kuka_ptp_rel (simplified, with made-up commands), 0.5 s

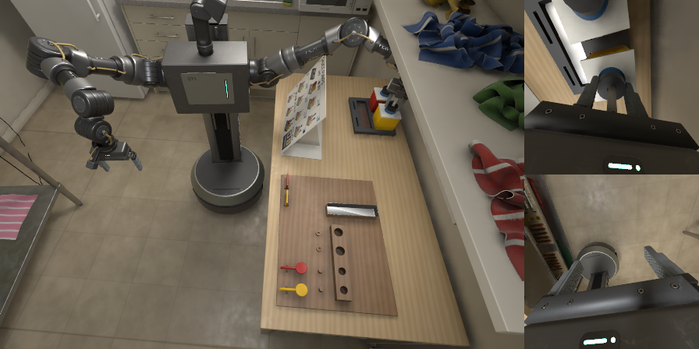R joints 136 33 -128 103 -73 35 152, 511 -300 154, 0 0 -100, 0 -100 0, 110. L joints -6 126 -53 61 -51 59 32, 189 843 139, 0 0 -100, 55 83 0, 44. Torso joints 613. Base. Camera 1076 177 949, -54 4 -84, 5 100 2

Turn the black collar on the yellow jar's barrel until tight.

R: PTP_REL {A1 0.03, A2 -0.01, A3 0.03, A4 0.06, A5 -0.01, A6 0.00, A7 0.07}
L: PTP_REL {A1 -2.36, A2 3.44, A3 -9.43, A4 4.80, A5 23.23, A6 2.77, A7 -42.28}
L: GRIP(35.7)
